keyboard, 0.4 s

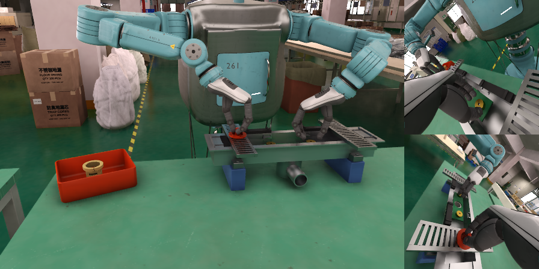R 91 289 790, 5 100 -2, 91 -5 -41, 3, tips 15 38 124, 21 57 125, 4 54 124. L 299 317 809, 0 100 0, 97 0 -25, 27, tips 15 -26 124, 21 -67 125, 4 -68 125. Base. Camera 438, 0 36 93, 100 1 0

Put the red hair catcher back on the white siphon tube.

R> x3 thumb 0 1 0 L> d3 r19 w2 q15 j1 x1 thumb 0 2 1 index 0 -1 1
